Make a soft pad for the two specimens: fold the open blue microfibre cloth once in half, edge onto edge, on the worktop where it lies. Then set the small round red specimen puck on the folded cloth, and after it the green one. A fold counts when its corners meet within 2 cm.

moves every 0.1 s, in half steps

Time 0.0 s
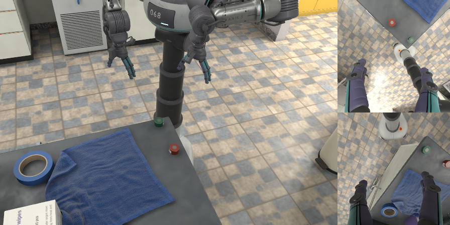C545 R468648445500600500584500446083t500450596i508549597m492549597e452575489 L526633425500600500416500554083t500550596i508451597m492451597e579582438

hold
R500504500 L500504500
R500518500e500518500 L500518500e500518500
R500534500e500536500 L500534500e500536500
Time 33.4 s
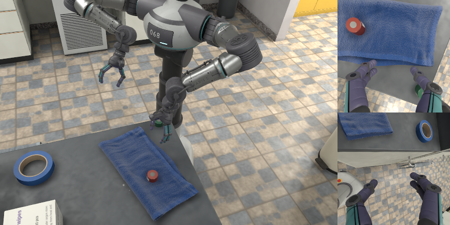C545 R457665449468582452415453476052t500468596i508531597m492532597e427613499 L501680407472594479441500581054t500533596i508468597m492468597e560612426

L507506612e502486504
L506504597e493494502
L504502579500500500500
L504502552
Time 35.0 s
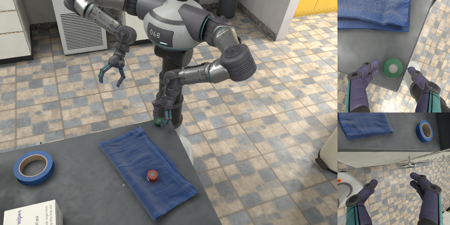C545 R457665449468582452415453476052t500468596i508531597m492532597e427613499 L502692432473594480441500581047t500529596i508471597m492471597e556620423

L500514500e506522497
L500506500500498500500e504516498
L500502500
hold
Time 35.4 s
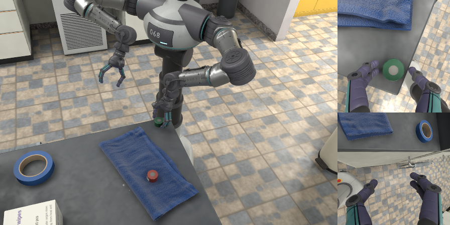C545 R457665449468582452415453476052t500468596i508531597m492532597e427612499 L502694432473594480440500580048t500530596i508471597m492471597e557624423

hold
L501500501t500498500i500502500m500502500
L501500501499502501500t500494500i500505500m500505500e508506500
Lt500491500i500509500m500509500e504510501
Lt500489500i500511500m500511500
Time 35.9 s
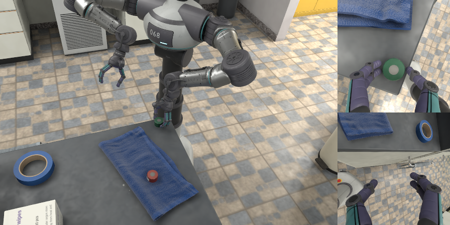C545 R457665449468582452415453476052t500468596i508531597m492532597e427613499 L502694432472594479441500581036t500524596i508476597m492477597e558625423

Lt500491500
Lt500495499i500504499m500504499
Lt500490497i500507498m500507498
Lt500483494i500512496m500512496
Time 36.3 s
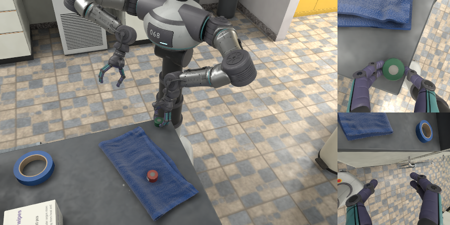C545 R457665449468582452415453476052t500468596i508531597m492532597e427613499 L502694432472594480441500581028t500520596i508480597m492480597e558625423

hold
Lt500483494i500514496m500513496
L500498500
L500492500
L500484500
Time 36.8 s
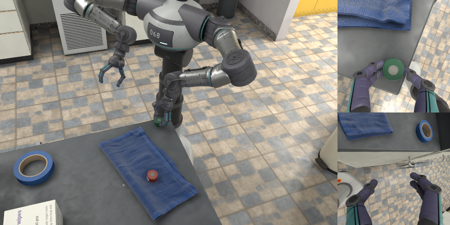C545 R457665449468582452415453476052t500468596i508531597m492532597e427613499 L502693432472594480441500581027t500519596i508480596m492481596e558624423

L498468496
L495454487
L487450469
L479456451
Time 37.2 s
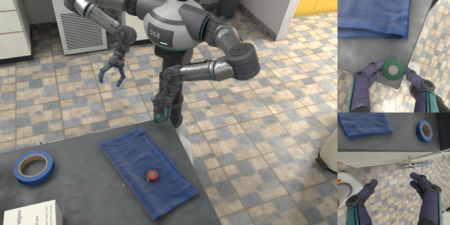C545 R457665449468582452415453476052t500468596i508531597m492532597e427613499 L501685428472594480441500581027t500519596i508480596m492481596e560619424

L471472431
L465486414
L463494407500498500500e467510495
L461496406e463518493
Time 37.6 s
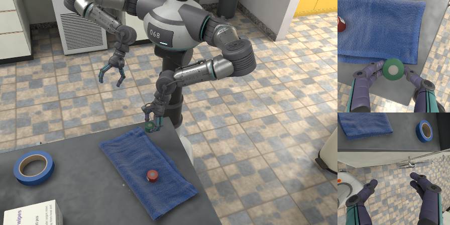C545 R457665449468582452415453476052t500468596i508531597m492532597e427613499 L493681411472594480440500580027t500519596i508480596m492481596e555617424

L463500410e454522494
L468506419e453526495
L476518437
L484530458
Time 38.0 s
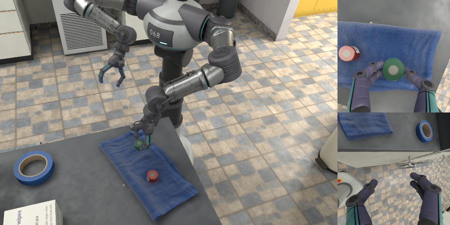C545 R457665449468582452415453476052t500468596i508531597m492532597e427613499 L486683394473594480440500580027t500519596i508480596m492481596e546623423

L490534478
L495534490
L500528497
L500520500
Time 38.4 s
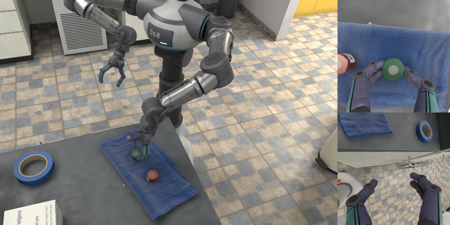C545 R457665449468582452415453476052t500468596i508531597m492532597e427613499 L485690391472594480440500580027t500519596i508480596m492481596e542628423

L501510501
L501504501
hold
hold
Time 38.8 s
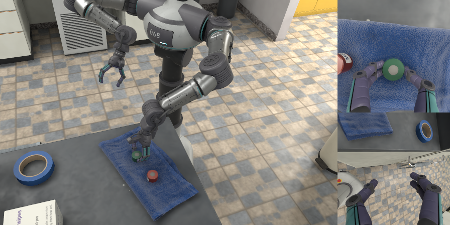C545 R457665449468582452415453476052t500468596i508531597m492532597e427613499 L485692391472594479440500580027t500519596i508480596m492481596e542628423

hold
Lt500491498i500507499m500507499
L499500499501500499500t500499500i500501500m500501500
Lt500501500i500499500m500499500
hold
Lt500501500i500499500m500499500
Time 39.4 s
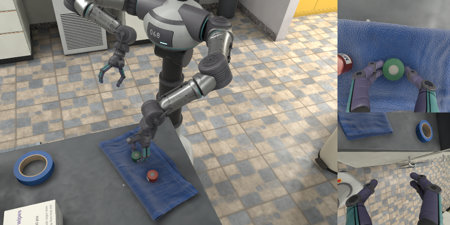C545 R457665449468582452415453476052t500468596i508531597m492532597e427613499 L485692391473594480440500580031t500521596i508479597m492479596e541629423

Li500499500m500499500
Lt500505500i500495500m500495500
Lt500508500i500492500m500492500
Lt500511500i500490500m500490500
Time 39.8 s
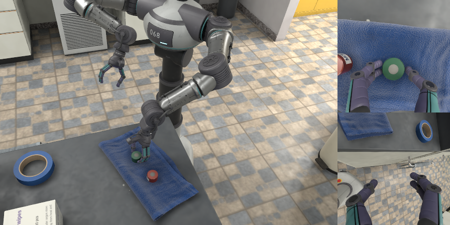C545 R457665449468582452415453476052t500468596i508531597m492532597e427613499 L485692391473594480440500580039t500525596i508475597m492475597e541629423

Lt500508500m500492500
hold
L501494501
L501488501
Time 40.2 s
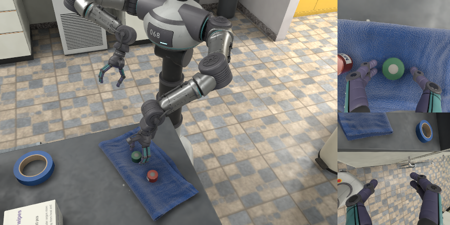C545 R457665449468582452415453476052t500468596i508531597m492532597e427613499 L485691391473594480440500580054t500533596i508468597m492468597e541628423

L503474500
L503456500
L511440502
L526430507e543464501
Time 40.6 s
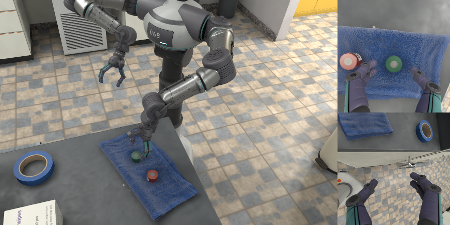C545 R457665449468582452415453476052t500468596i508531597m492532597e427613499 L486683391473594480440500580054t500533596i508468597m492468597e544623423

L543430512
L560436514
L573442518
L580448519
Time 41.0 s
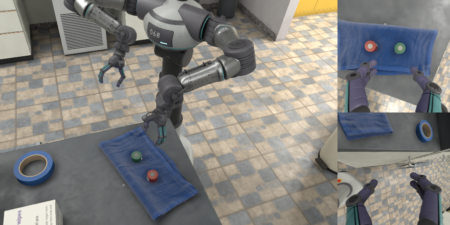C545 R457665449468582452415453476052t500468596i508531597m492532597e427613499 L498668394473594480440500580054t500533596i508468597m492468597e559615425

L574454516
L563462514
L546472512
L527482506
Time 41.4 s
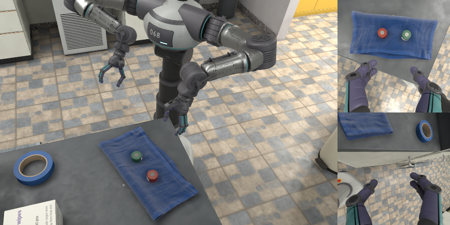C545 R457665449468582452415453476052t500468596i508531597m492532597e427613499 L512660397473594480440500580054t500533596i508468597m492468597e573614429

L513492504
hold
hold
hold
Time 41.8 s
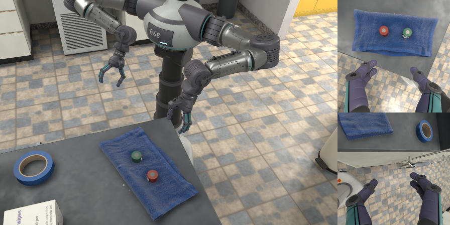C545 R457665449468582452415453476052t500468596i508531597m492532597e427612499 L514659397473594480440500580054t500533596i508468597m492468597e575614430

hold
hold
L500498500
hold
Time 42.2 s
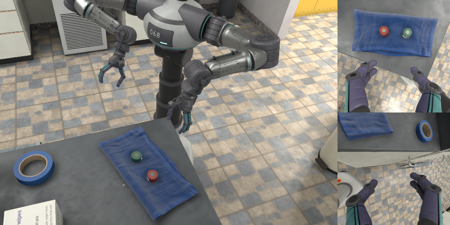C545 R457665449468582452415453476052t500468596i508531597m492532597e427612499 L514659397473594480440500580054t500533596i508468597m492468597e575614430

hold
hold
hold
hold
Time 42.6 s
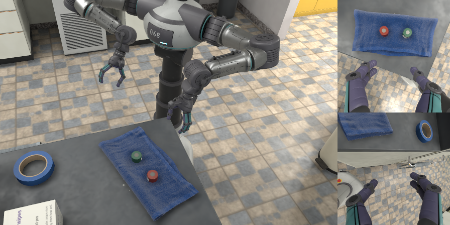C545 R457665449468582452415453476052t500468596i508531597m492532597e427612499 L514659397473594480440500580054t500533596i508468597m492468597e575614430

done
